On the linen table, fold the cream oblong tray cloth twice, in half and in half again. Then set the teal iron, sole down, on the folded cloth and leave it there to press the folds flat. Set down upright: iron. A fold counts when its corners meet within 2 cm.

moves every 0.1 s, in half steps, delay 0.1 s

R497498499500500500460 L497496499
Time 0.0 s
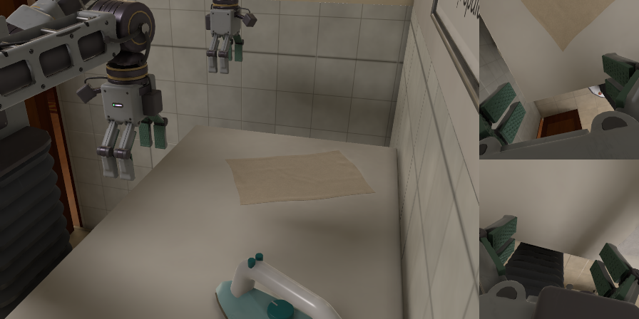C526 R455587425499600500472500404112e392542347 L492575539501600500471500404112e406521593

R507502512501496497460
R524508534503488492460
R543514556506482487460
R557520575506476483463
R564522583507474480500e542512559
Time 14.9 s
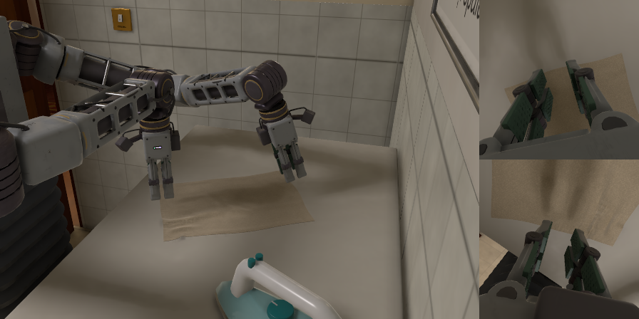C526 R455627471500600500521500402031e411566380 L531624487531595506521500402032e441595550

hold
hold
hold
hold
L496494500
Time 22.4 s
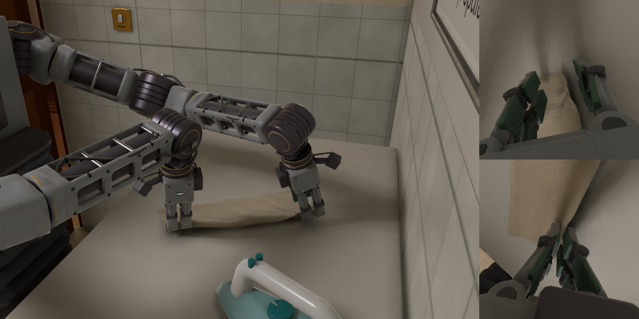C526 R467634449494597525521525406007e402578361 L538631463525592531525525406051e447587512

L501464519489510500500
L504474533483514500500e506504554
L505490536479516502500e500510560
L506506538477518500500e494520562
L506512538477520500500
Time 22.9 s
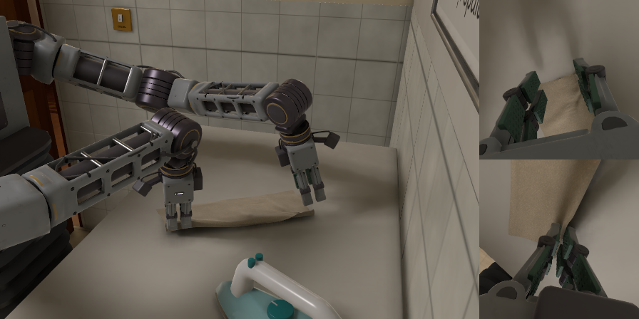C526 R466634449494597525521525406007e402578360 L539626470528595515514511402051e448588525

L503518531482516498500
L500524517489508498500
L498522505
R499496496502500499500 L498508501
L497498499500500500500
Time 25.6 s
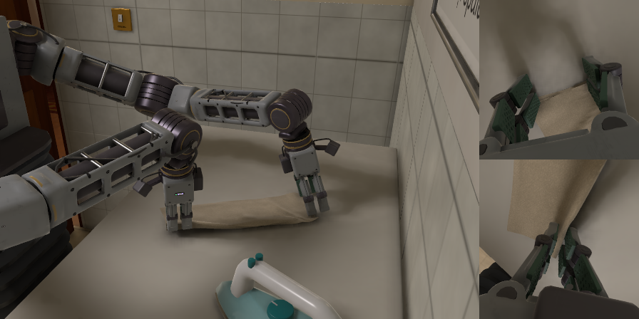C526 R467634449494597525521526406019e402578360 L543635475529596502509499400073e445594533

R500456500499496498500e508476505 L501452504
R511432506497478493500 L496432519499500503500
R523424515496460489500 L488422537499500509500
R534448521493448488500 L477430558499500513500
R539480524492442486500 L468450572498500518500
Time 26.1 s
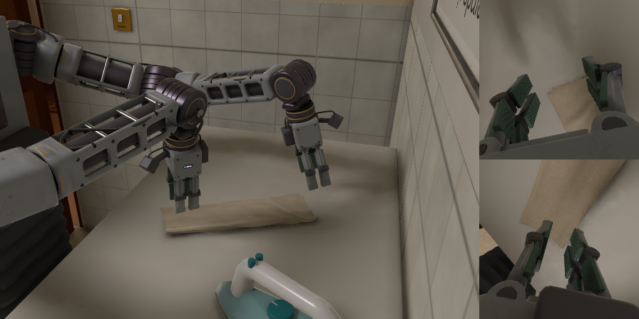C526 R471620451495597522542522412030e405571363 L543619481525597502509499400073e447589535

R543496522492438486500 L463464581499500520500
R542496520492436486500e523480560 L461468582499500520500
R542496520492436486500 L459468582499500520500
R542496520491436487500 L457470579499500520500e494484541
R540496521489436489500 L464476563498500518500e497476536
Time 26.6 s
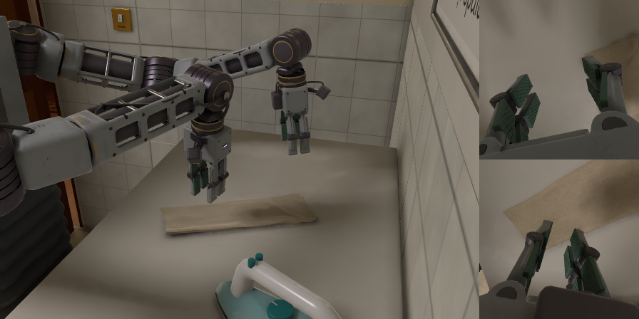C526 R484619458496599512587509451030e411566379 L533610503508600500509499400073e445587549

R540496521490436491500 L476482544499500513500e500474523
R542500520491436493500 L487490522e503484507
R539504519491438493500 Le505492496
R528512513493452494500
R516520507496470495500
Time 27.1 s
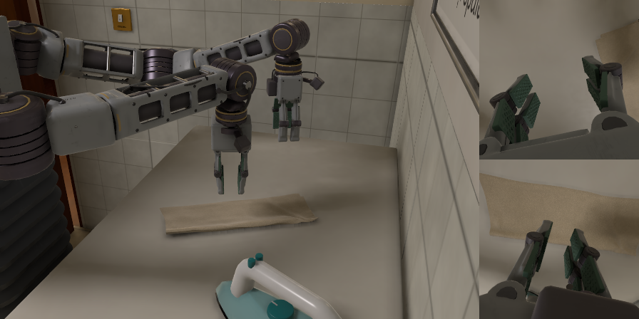C526 R495620464499600501600501508030e415562400 L529608511501600499509499400073e444583556

R505514502499486496500
R499502498499496498500
hold
R496496500
hold
hold
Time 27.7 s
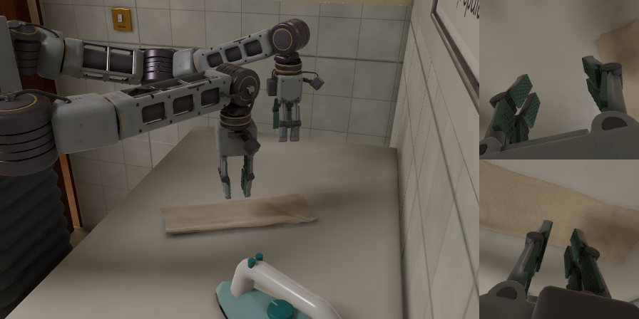C526 R497623464500600500598500518030e415563405 L529608511501600499509499400073e444583556

hold
R493496498
hold
hold
hold
L506508476501500497477
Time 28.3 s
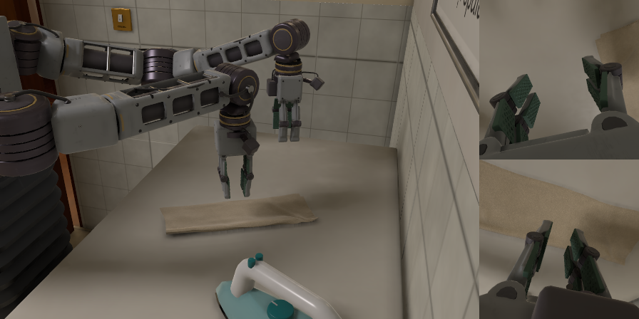C526 R497623465500600500598500517030e415563405 L529608511501600499509499400073e444583556

L516520451502502493500
L525532426500504489500
L531536413501504487500
L533540408501504487500
L532540411501504487500
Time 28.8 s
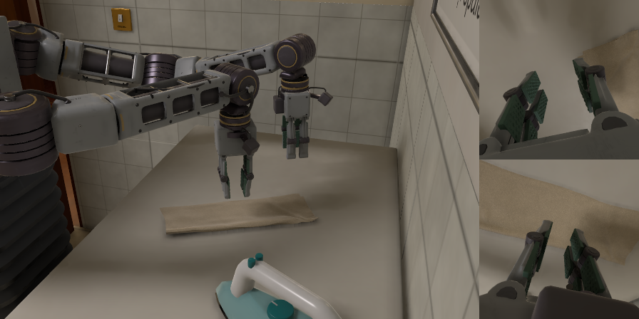C526 R497623465500600500598500517030e415563405 L535615496507600500507499400050e446584546

L532548415501504487500
L527554425501504487500
L516554453500502489500
L505544479
L500524496
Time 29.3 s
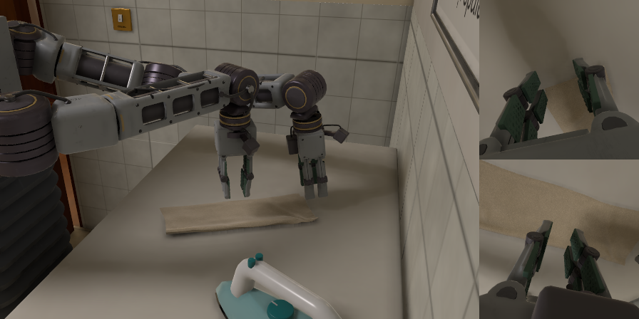C526 R497623464500600500598500517030e415563405 L543629476517599501504500400050e448586529

L497502499
hold
L495496498
hold
hold
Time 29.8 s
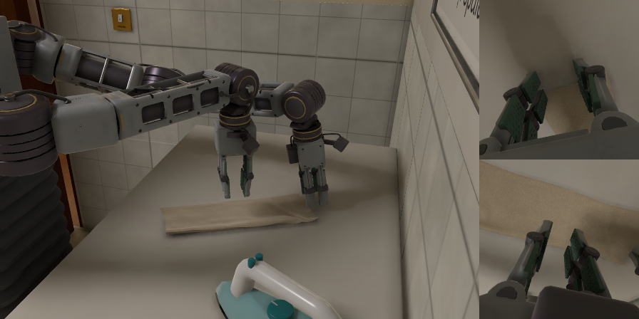C526 R497623465500600500598500517030e415563405 L544633475518598500504500400050e448588529

L497504499
L499518496
L497520497
L497510497
L497504499
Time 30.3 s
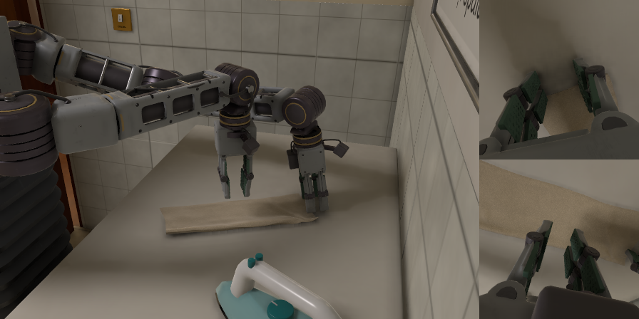C526 R497623465500600500598500517030e415563405 L544636475518598500504499400050e447589528

hold
L496502501
hold
hold
hold
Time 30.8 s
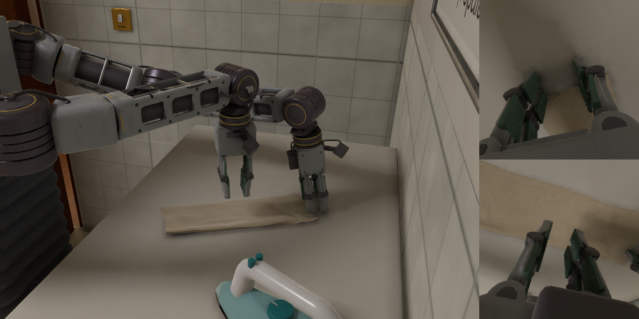C526 R497623465500600500598500517030e415563405 L544636475518598500504499400050e447588528

L497502497500498500526
L499502492500496500500
L501504487502494499500
L501502487501492497500
L498498490499492498500
